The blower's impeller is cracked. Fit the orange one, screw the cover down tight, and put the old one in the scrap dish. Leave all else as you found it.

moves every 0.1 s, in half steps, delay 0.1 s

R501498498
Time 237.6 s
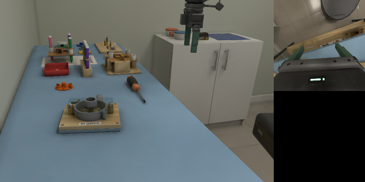C523 R555552483500600500501500400110e603443422

B501497501
B502490504
B504480508
B507469512
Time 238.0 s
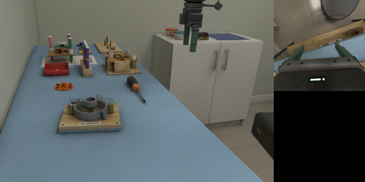C523 R552552487500600500502500400110e602443426

B509460516
R499502502 B511453519
B512447522
B514441524
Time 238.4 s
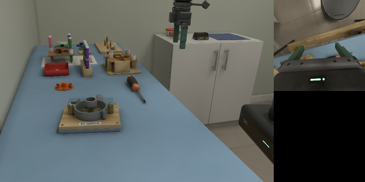C523 R542552503500600500508500400110e596443444

B515438525
B515436526
B515435526
B515436526
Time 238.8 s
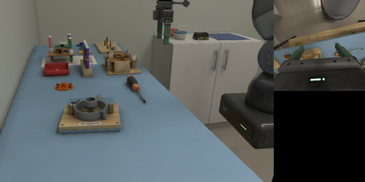C523 R526552523500600500516500401110e585443468

B515440525
B513444523
B512450520
B510457518
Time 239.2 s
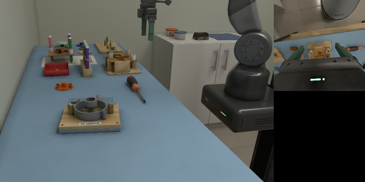C523 R514552537500600500522500403110e574443488

B508465515
B505474511
B503484506
B502493502
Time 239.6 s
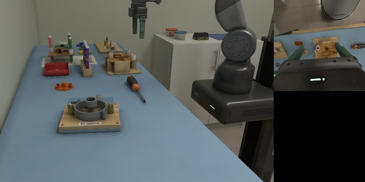C523 R506552545500600500526500403110e569443497

hold
hold
hold
hold
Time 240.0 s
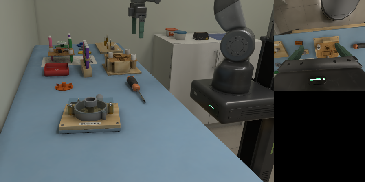C523 R506552544500600500526500403110e568443498

hold
hold
R502500488500506497492
R501504477497512495500
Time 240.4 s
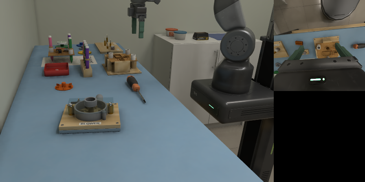C523 R506552544501600500524499403110e568443498

R499508463495522491500
R499512450493532487500
R499516432488542483492
R497518418486550479500
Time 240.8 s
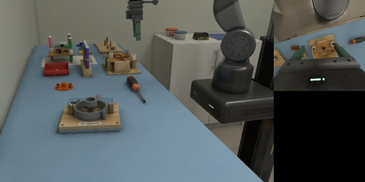C523 R506555533510599492500492400094e564445496

R496518407486558476492
R494520400485562475500
R494520397485562475492
R494522397483562473500
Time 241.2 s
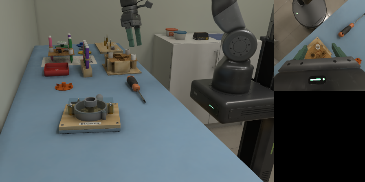C523 R504560512521594475455487412078e557447494

R492520398483562473492
R491520400485562475500
R491518403486560476492
R492516411485556477500
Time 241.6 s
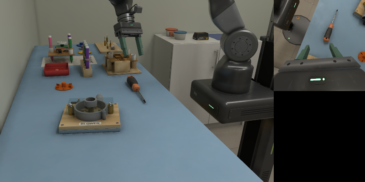C523 R502565488522585452415493448062e551449491

R493514427487548481492
R493510442490538487500
R494506459492526491496
R499504473495516493500
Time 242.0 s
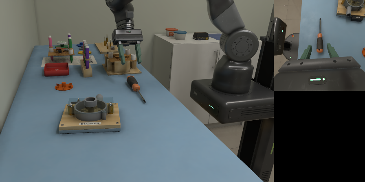C523 R500567476517579442404500471050e549451490

R500502487497508497500
R501500496
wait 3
R503498500
R504498498
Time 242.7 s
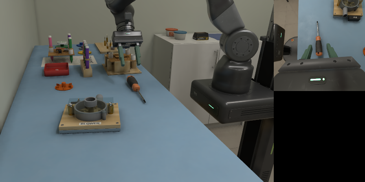C523 R500567475516579441404500473050e549451490

hold
hold
hold
R504512501
R506528499
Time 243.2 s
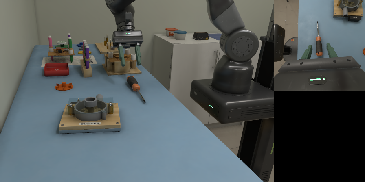C523 R500568475516579441404500473050e548451490

R507546501
R507556501
R507552501
R504542501
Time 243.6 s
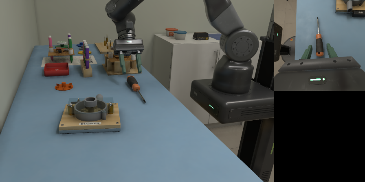C523 R501578475517579440404500473050e541456491

R503534500
R503528500
R501516498
hold
